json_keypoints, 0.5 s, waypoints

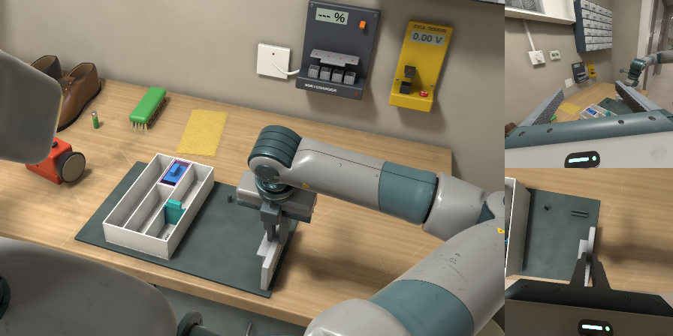R 558 -166 81, 27 -3 -96, -9 -100 1, 13. L 498 302 363, 64 -76 -7, -76 -64 3, 128. Base. Camera -114 -241 806, 75 15 -64, 23 -97 5
{"right": {"points": [525.6, -161.6, 196.4, 559.6, -149.3, 80.8, 556.6, -181.8, 81.1]}, "left": {"points": [420.7, 393.2, 371.7, 441.2, 253.9, 365.3, 554.3, 349.3, 361.2]}, "base": [0.0, 0.0, 0.000]}

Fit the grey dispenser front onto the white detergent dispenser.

{"right": {"points": [535.7, -150.9, 231.4, 568.8, -142.0, 115.9, 568.8, -162.0, 116.1]}, "left": {"points": [420.5, 393.1, 371.9, 441.0, 253.7, 365.3, 554.1, 349.1, 361.4]}, "base": [0.1, 0.0, 0.000]}
